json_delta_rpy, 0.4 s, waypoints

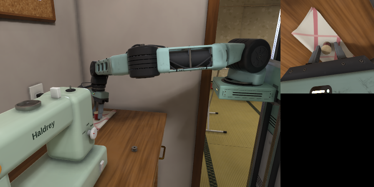R 841 -148 29, 7 13 -99, 86 -51 0, 44. Camera 449 660 400, 20 -94 -29, -98 -21 0

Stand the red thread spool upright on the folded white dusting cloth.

{"arm": {"position": {"x": -2.1, "y": -3.1, "z": 54.0}, "rotation": {"roll": 0.0, "pitch": -0.1, "yaw": 0.0}}}
